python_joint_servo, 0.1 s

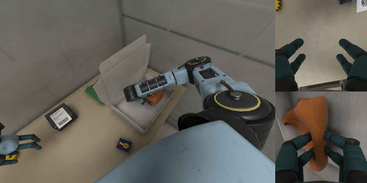R joints 59 50 -97 111 37 -97 -37, 406 -300 63, 17 -55 -82, -24 78 -57, 4, tips 19 -12 129, 19 8 128, -19 9 128, -19 -11 130. L joints 94 71 -110 112 -95 74 -48, 426 311 161, 0 0 -100, 0 -100 0, 69, tips 18 43 131, 19 -42 131, -19 -43 131, -19 42 131. Torso joints 781. Base. Head -34 54. Camera 114 -41 671, 48 -33 -81, -56 -83 0
right.servo_j([1.032, 0.876, -1.698, 1.933, 0.647, -1.697, -0.644])
right.gripper.move(0.004)
right.move_thumb(0.019, -0.012, 0.129)
right.move_index(0.019, 0.008, 0.128)
right.move_middle(-0.019, 0.009, 0.128)
right.move_ring(-0.019, -0.011, 0.130)
left.servo_j([1.633, 1.234, -1.915, 1.958, -1.664, 1.293, -0.838])
left.gripper.move(0.069)
left.move_thumb(0.018, 0.043, 0.131)
left.move_index(0.019, -0.042, 0.131)
left.move_middle(-0.019, -0.043, 0.131)
left.move_ring(-0.019, 0.042, 0.131)
torso.move(0.781)
base.move(0.000, 0.000, 0.000)
head.move(-0.599, 0.949)

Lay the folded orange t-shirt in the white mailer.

right.servo_j([1.027, 0.864, -1.701, 1.927, 0.643, -1.700, -0.637])
right.gripper.move(0.000)
right.move_thumb(0.019, 0.007, 0.119)
right.move_index(0.019, -0.019, 0.111)
right.move_middle(-0.019, -0.018, 0.110)
right.move_ring(-0.019, 0.019, 0.110)
left.gripper.move(0.070)
left.move_index(0.019, -0.043, 0.131)
left.move_ring(-0.019, 0.043, 0.131)
